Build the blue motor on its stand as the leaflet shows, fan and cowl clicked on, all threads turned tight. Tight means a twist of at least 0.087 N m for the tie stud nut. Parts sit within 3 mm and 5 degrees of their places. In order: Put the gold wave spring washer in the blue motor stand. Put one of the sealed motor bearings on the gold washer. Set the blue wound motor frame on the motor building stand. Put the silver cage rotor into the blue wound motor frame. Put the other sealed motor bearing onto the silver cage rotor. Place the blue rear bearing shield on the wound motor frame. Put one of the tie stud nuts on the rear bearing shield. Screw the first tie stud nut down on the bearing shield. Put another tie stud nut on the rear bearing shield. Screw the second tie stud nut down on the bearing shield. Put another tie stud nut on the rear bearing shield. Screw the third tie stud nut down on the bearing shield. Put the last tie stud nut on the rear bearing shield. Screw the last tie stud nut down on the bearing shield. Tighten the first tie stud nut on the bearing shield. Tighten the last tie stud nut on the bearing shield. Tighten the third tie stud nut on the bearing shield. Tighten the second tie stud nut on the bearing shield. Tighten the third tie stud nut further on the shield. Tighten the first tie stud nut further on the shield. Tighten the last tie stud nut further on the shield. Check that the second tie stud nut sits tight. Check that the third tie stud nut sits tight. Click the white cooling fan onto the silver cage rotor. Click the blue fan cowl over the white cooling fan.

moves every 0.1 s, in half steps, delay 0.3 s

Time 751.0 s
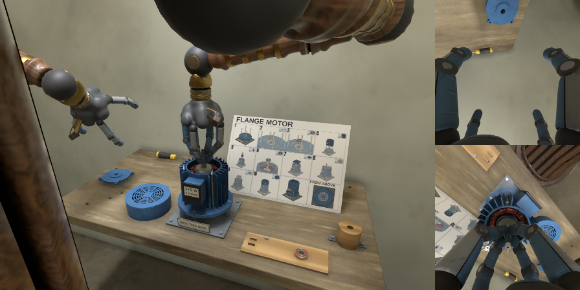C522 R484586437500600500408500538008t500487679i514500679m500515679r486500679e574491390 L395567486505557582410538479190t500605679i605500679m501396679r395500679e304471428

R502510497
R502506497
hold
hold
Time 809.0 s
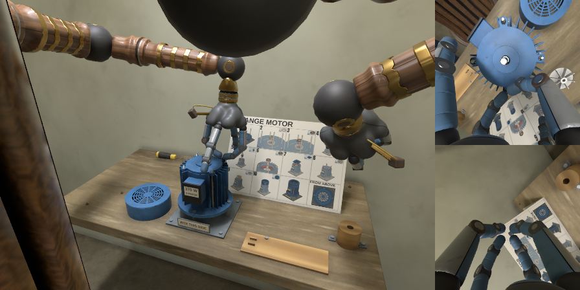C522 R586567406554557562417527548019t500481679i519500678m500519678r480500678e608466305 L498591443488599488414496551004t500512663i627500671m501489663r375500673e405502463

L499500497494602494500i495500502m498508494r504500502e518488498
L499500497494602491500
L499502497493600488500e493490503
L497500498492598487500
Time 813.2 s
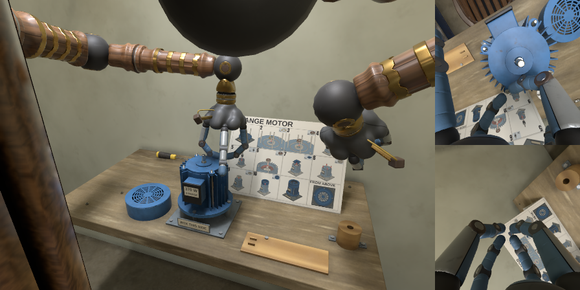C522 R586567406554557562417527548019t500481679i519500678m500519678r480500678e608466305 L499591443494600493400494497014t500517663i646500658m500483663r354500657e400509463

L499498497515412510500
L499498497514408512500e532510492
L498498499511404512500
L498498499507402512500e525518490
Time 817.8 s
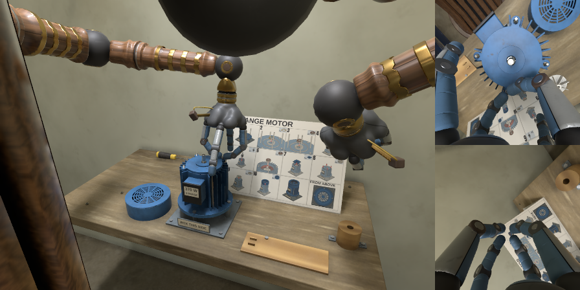C522 R586567406554557562417527548019t500481679i519500678m500519678r480500678e608466305 L498591443490599488407495536004t500511663i619500675m501488662r381500676e402506463

L498502499495600497500e528482497
L498500499494602494500
L498500499494602491500
L497500498494600491500e493490503
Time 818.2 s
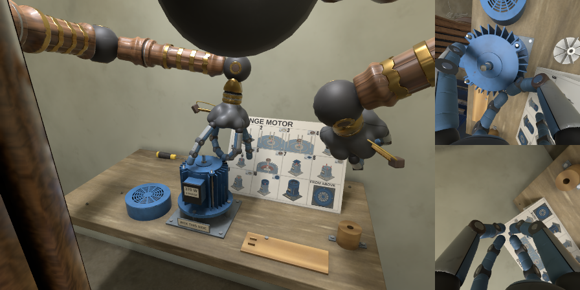C522 R586567406554557562417527548019t500481679i519500678m500519678r480500678e608466305 L498591444482598490453500588004t500511662i616500676m501488663r384500677e409503462

L497500498493596488500
L496502499489594488500e478496505
L496500499486592488500t500496497m498510492r501500500
L497500501485588490500e478498505
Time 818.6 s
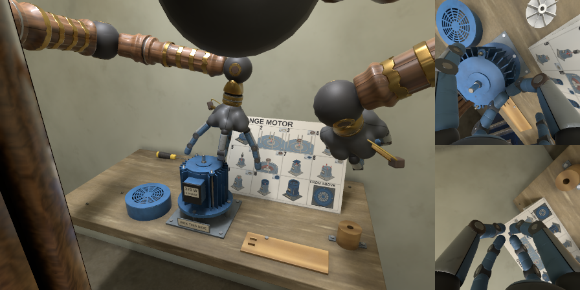C522 R586567406554557562417527548019t500481679i519500678m500519678r480500678e608466305 L498591444484599500528505596004t500511662i616500676m500488663r384500677e409500463

L497502501485584490500
L497500501487576491500
L497500501491546496500
hold
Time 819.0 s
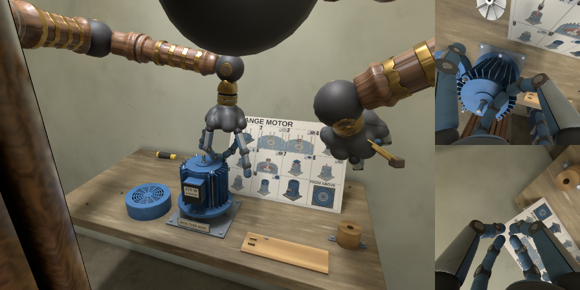C522 R586567406554557562417527548019t500481679i519500678m500519678r480500678e608466305 L499591444492600499584507554004t500511662i616500676m500488663r385500677e404499464

hold
Lm499509493
Lt500498499m500505497
Lt500501500m500500501
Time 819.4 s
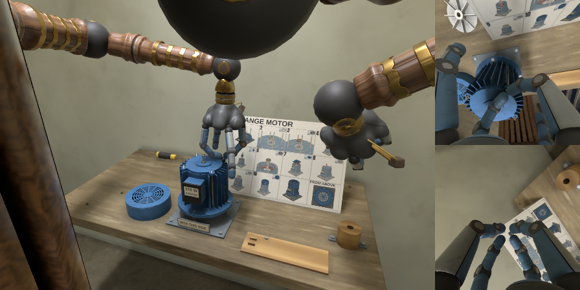C522 R586567406554557562417527548019t500481679i519500678m500519678r480500678e608466304 L499591444494600494598507520004t500511662i616500676m499488662r385500677e402500464

Lm500499500
L498500499501492498500t500502500m500498500
L498500499508464503500t500503500m500497500e510492499
L497500498513432506500t500504500m500496500e517506497
L499498497514416507500i505500497m500497500r494500497
L499500497515412510500i515500492r482500490
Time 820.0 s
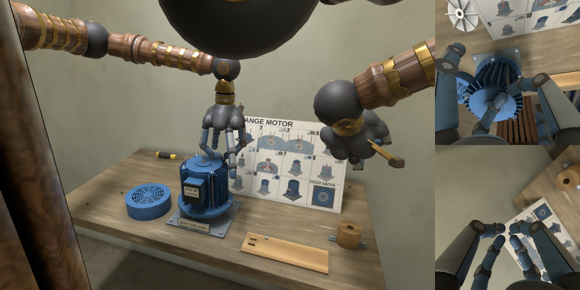C522 R586567406554557562417527548019t500481679i519500678m500519678r480500678e608466305 L499591444495600495596506526006t500513662i616500676m499487662r385500677e401500464

L499498497514410512500i517500490r480500489
L499500497511406512500i520500487r480500488
L498500499509404511500i516500489m501500501r486500490e529510493
L497498501508400510500i511500492r491500492
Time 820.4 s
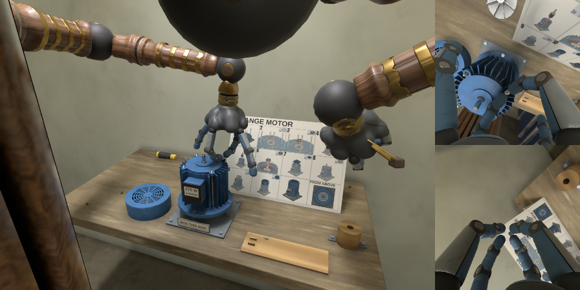C522 R586567406554557562417527548019t500481679i519500678m500519678r480500678e608466304 L499591444489599501562506578013t500516662i625500672m499484662r374500672e405501464

L497496501506398509500i505500496r495500495
L497498501506398506500i502500498r497500497e498522496
L496500499507400504500
L496498499508402503500e478518500
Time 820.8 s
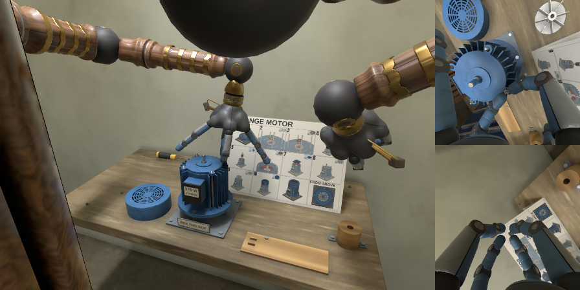C522 R586567406554557562417527548019t500481679i519500678m500519678r480500678e608466305 L499591444482598496492503600013t500516662i644500659m500483663r357500660e409504462

L496500499508406498500r499500500e474514502
L496498499511408498500
L497498498513410499500
L497498498514412500500e484512499
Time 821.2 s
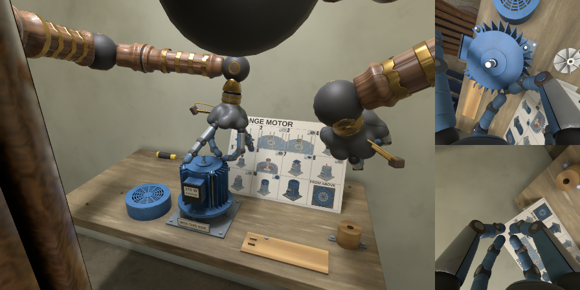C522 R586567406554557562417527548019t500481679i519500678m500519678r480500678e608466305 L499591444485598488425497566013t500516662i645500658m500484663r355500658e406509462

L497500498516412501500
L497500498515414503500e498504499
L497498498516416505500
L498496499517416507500
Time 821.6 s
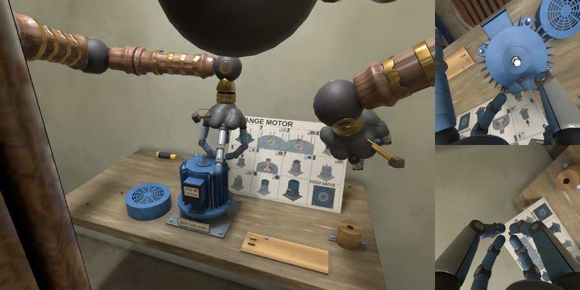C522 R586567406554557562417527548019t500481679i519500678m500519678r480500678e608466304 L499591444493599491400494504013t500516662i646500658m500484663r354500658e400511462

L499500497516412508500e525508495
L499500497515410510500
L498498499512408510500
L498498499509404511500e528518490
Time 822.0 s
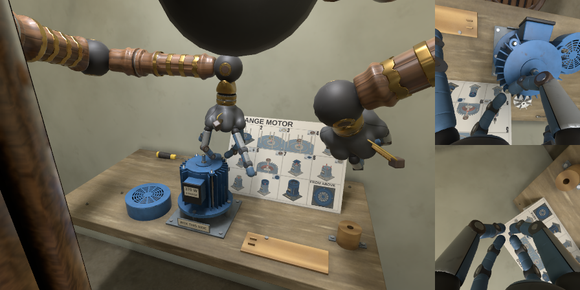C522 R586567406554557562417527548019t500481679i519500678m500519678r480500678e608466305 L499591444492600499419493442013t500516662i646500658m500484663r354500658e401513462

L498500499507402512500
L497500501508400510500e518520491
L497500501507398507500
L498498499507398504500e494524494
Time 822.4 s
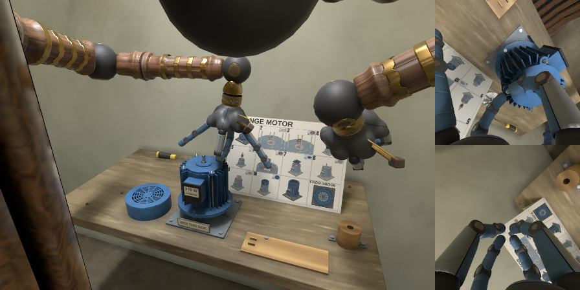C522 R586567406554557562417527548019t500481679i519500678m500519678r480500678e608466305 L499591444483599499478495403013t500516662i646500658m500484663r354500658e406516460

L496498499506406502500
L496498499504440501500
hold
L498500499500498500500
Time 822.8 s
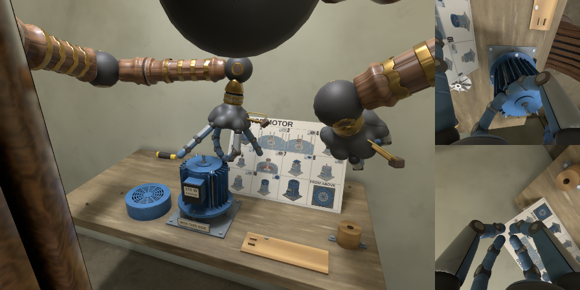C522 R586567406554557562417527548019t500481679i519500678m500519678r480500678e608466305 L499591444482598490552501415013t500516662i646500658m500484663r354500658e407521458

hold
Lt500498501m500503500
L497498498t500496501m500506500
Lt500495500
